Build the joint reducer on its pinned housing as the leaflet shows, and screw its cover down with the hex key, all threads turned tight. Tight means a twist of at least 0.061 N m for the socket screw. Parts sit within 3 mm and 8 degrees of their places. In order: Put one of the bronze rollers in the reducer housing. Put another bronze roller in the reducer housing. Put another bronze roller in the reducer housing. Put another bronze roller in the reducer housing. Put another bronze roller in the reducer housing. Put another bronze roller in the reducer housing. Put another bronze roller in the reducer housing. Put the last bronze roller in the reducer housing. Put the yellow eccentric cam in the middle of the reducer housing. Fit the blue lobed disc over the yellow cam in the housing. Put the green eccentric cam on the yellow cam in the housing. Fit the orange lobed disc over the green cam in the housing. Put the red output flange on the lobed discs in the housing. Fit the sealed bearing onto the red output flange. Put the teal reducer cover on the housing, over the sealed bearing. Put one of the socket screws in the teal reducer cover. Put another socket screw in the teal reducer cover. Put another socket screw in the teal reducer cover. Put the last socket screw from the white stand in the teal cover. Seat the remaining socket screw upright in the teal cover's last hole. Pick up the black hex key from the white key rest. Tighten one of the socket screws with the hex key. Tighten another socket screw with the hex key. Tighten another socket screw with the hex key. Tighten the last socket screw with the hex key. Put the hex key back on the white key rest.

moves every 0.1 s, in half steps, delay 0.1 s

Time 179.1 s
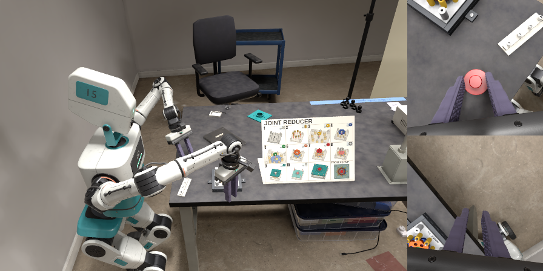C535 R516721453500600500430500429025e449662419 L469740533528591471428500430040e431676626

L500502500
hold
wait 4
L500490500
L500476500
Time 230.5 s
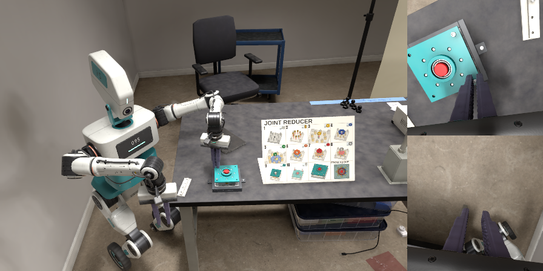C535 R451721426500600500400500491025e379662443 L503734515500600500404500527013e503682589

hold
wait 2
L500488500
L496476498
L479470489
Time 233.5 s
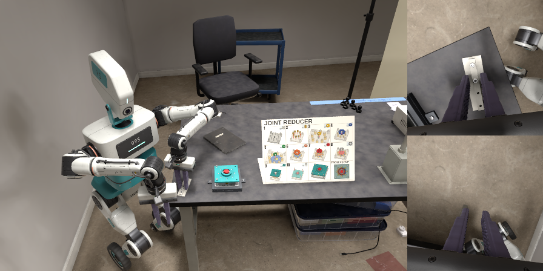C535 R451721426500600500400500491025e379662443 L463744493500600500404500527021e496680560

L500500500500500500479
L500500500
hold
hold
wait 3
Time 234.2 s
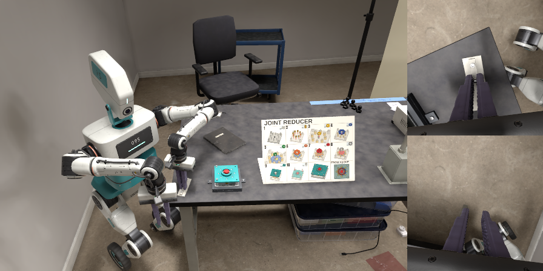C535 R451721426500600500400500491025e379662443 L463745493500600500404500527007e496680560

hold
L500488500
L500472500
L500450500
L502434500e488468503
L512430499e486464505
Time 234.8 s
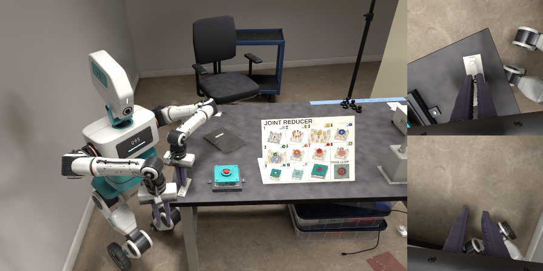C535 R451721426500600500400500491025e379662443 L463736493500600500404500527007e494675561

L526436500
L558458500
L590482500
L610498498
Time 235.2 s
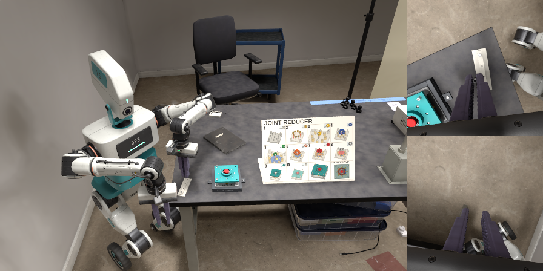C535 R451721426500600500400500491025e379662443 L472725493500600500404500527007e495673564

L620502498e511512513
L624502499e509512507
L626502497e504512498
L624504497e499510486
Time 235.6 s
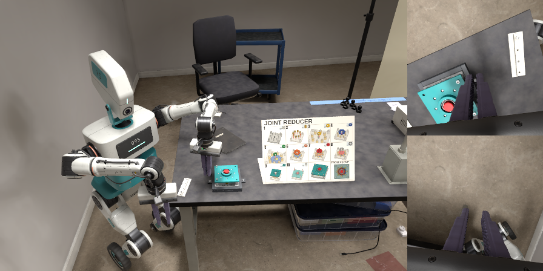C535 R451721426500600500400500491025e379662443 L499725493499600500404499527007e497677565

L618506498e494512474
L594514498e492510474
L566522497
L536524498
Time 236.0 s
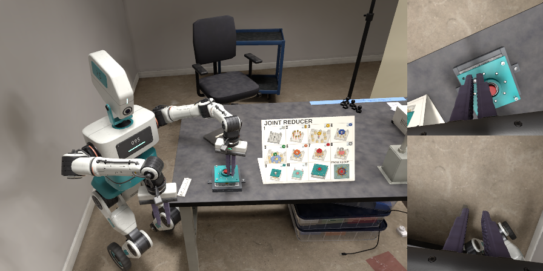C535 R451721426500600500400500491025e379662443 L522727493499600500404499527007e495679560

L514522499
L504512500
hold
hold
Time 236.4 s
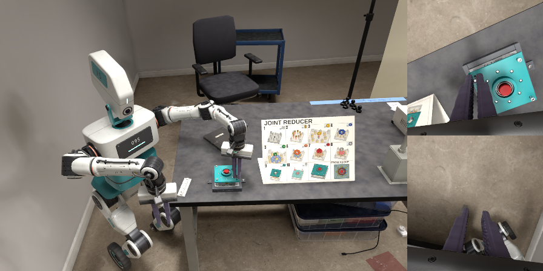C535 R451721426500600500400500491025e379662443 L525731493500600500404500527007e496681560

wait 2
L498502500
L498504500
L500506500
L500508502
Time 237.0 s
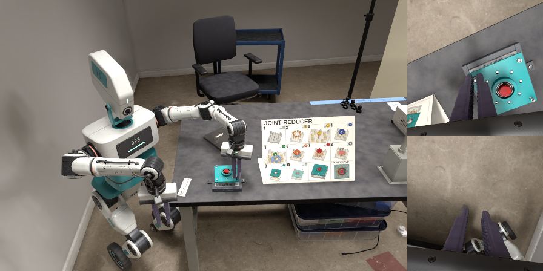C535 R451721426500600500400500491025e379662443 L525731493500600500404500527007e496681560

L500510502
L500510500
L500508500
L500510500500500502510
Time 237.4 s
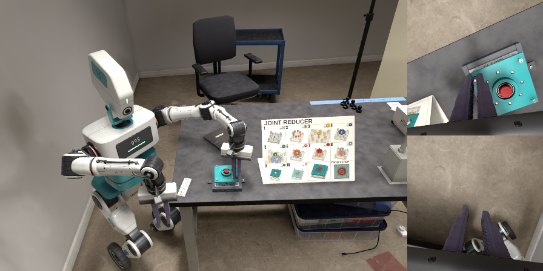C535 R451721426500600500400500491025e379662443 L525732493501600500404501527007e497682561

L500510500500500502507
hold
hold
L500504500
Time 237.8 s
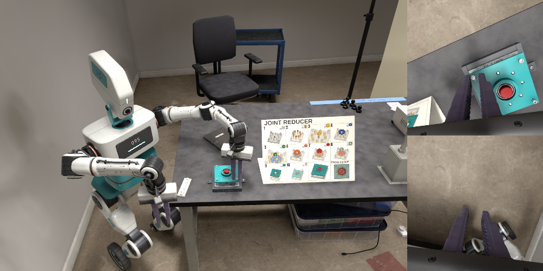C535 R451721426500600500400500491025e379662443 L525734493500600500404500527014e497682561

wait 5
L500500500500500500512
hold
hold
hold
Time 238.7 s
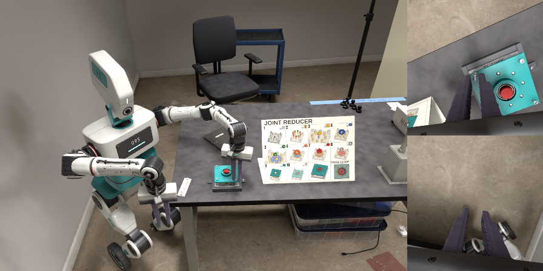C535 R451721426500600500400500491025e379662443 L525734493500600500404500527023e497682561

hold
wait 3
L500500498500506500500
L500500498500514500500
L500500500500530500500
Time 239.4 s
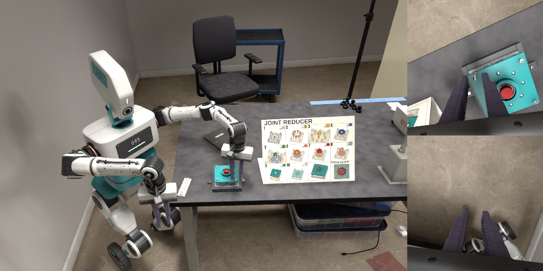C535 R451721426500600500400500491025e379662443 L525734493500600500405500530026e497682561

L500500500500550500500
L500500500500566498500
L500500500500574498500
L500500500500578500500e500498496
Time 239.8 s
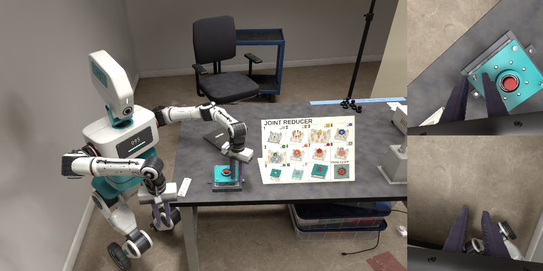C535 R451721426500600500400500491025e379662443 L525734493500600500425500566026e497683561

L502500498500578500500
L500500498500576500500
L500502500500574500500
L500500500500560500500
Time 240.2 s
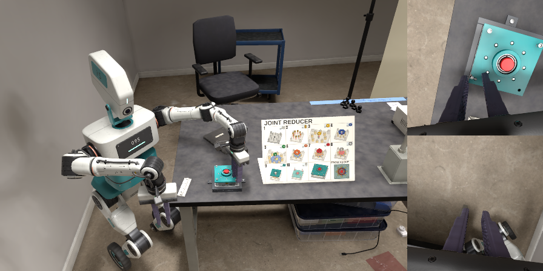C535 R451721426500600500400500491025e379662443 L525734493500600500475500597026e497684560

L500498500500542500500e498494500
L500498498500524500474
L500500500
hold
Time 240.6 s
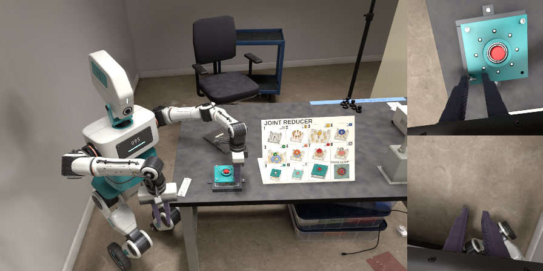C535 R451721426500600500400500491025e379662443 L525733492500600500503500600026e497683560

hold
hold
hold
hold
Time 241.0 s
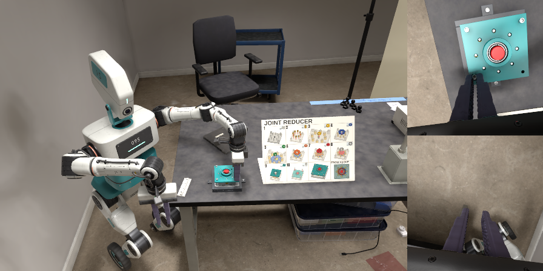C535 R451721426500600500400500491025e379662443 L525734493500600500502500600007e497683560

hold
L500500498500500500510
L500500498500500500507
L500500500
hold
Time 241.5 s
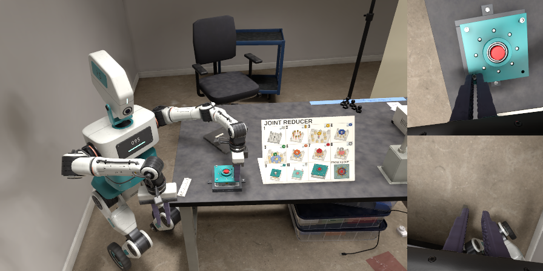C535 R451721426500600500400500491025e379662443 L525734493500600500502500600013e497683560

hold
hold
hold
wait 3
L502500500500498500504
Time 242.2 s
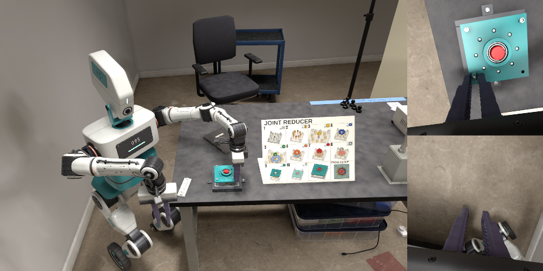C535 R451721426500600500400500491025e379662443 L525734493500600500502500600014e497683560

L502500500500494500500
L504502502500488500500
L506502502500484500500
L506500502500482500500
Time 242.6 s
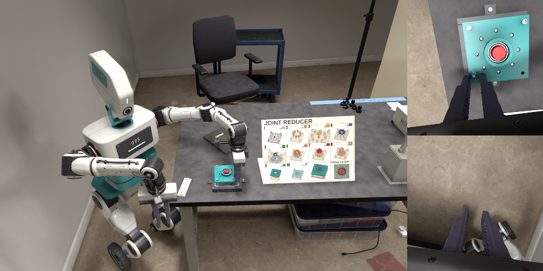C535 R451721426500600500400500491025e379662443 L526734493500600500494500600018e497684560

L506500502500482500500
L504502502500486500500
L502504502500492500500
hold
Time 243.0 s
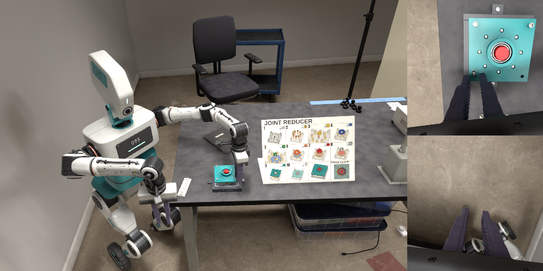C535 R451721426500600500400500491025e379662443 L527734493500600500483500599018e497684560

hold
L500500500500500500482
hold
hold
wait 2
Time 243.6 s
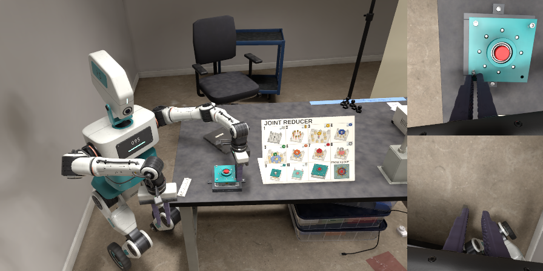C535 R451721426500600500400500491025e379662443 L527734493500600500483500599003e497684560

hold
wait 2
R503504518500500500496 L500490500
R507510542500502500500 L500476500
R513518571500504500500 L500458500
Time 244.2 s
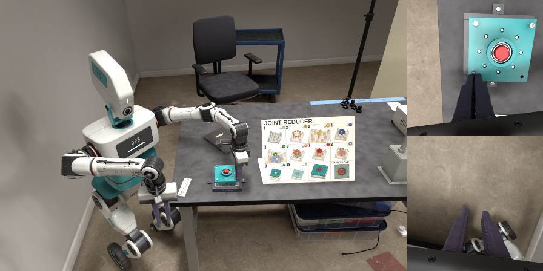C535 R452722429500600500400500491025e378661444 L527733493500600500483500599003e496683559

R517524597500506500500e505482516 L500446500
R520528615500506500500e512480523 L500450500
R520530621502506500500e520482527 L500464500
R521530623502506500500e528486530 L500482500
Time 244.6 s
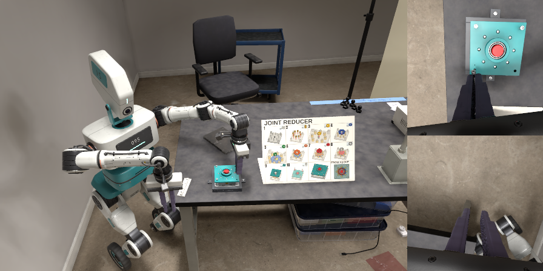C535 R456727451500600499400500496021e381657449 L527722493500600500483500599003e493678555

R520530621502506500500e535488536
R520528617502504500500e537490540 L500500500
R517526603502504500500e537492540
R513522575502504500500e528496528
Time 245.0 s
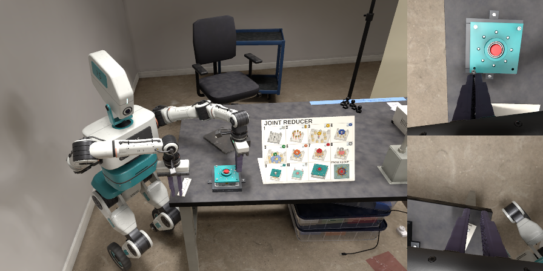C535 R460734477499600500400499500021e390655458 L527721493500600500483500599003e492678555

R509514545
R504508522
hold
hold
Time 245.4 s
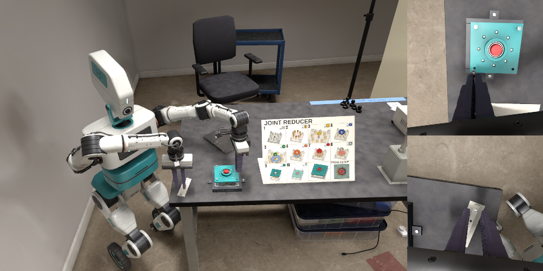C535 R461737486499600500400499501021e392655460 L527721493500600500483500599003e492678555

hold
R500508500
R500518498
R500528498
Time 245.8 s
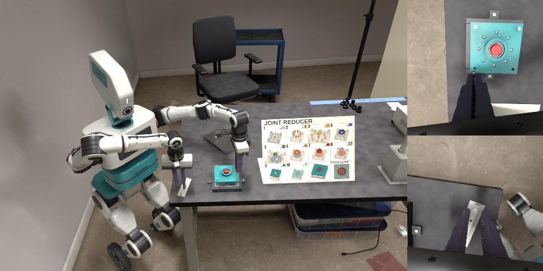C535 R461738486500600500400500501021e393655459 L527721493500600500483500599003e492678555

R500532498500500498500
R498526498
R500516498
hold
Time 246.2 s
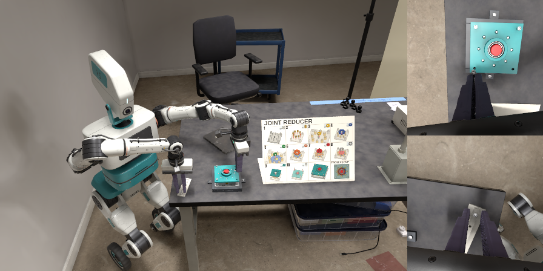C535 R461744486500600500400500501021e393657458 L527721493500600500483500599003e492678555

R500502502
R500500502500500500479
R500500500
hold
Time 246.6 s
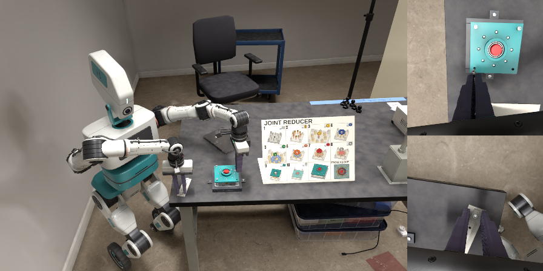C535 R461745486500600500400500501020e393657458 L527721493500600500483500599003e492678555

hold
hold
hold
R500490500
R500478500
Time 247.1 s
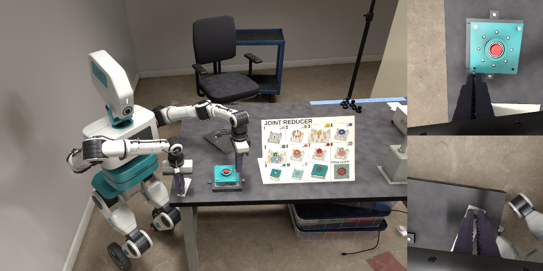C535 R461744486500600500400500501007e393657458 L527721493500600500483500599003e492678555

R500458500
R498444500e487480513
R500434500e487476517
R500432500
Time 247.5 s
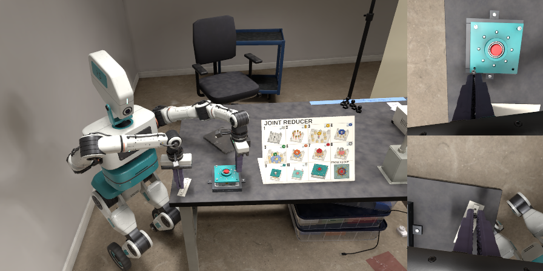C535 R461732486501600500400501501007e390653460 L527721493500600500483500599003e492678555

R500444500
R500464500
R500482500
hold
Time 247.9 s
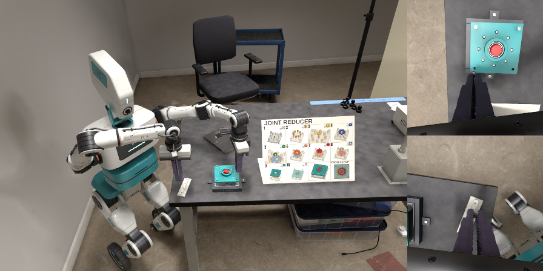C535 R461723486500600500400500501007e389651461 L527721493500600500483500599003e492678555

hold
B498500501
B490500511
B477499528
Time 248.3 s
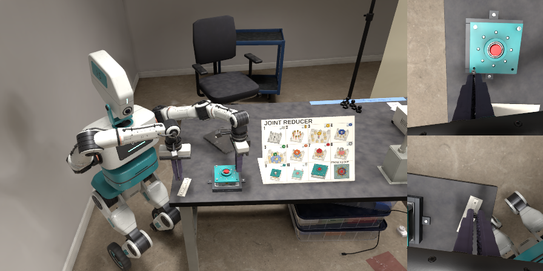C535 R461724487500600501400500500007e389651463 L527721496500600500482499598003e491678557

R498498504 L500498506 B465499541
R498498506 B462499543
B471499533
L500500496 B486499517
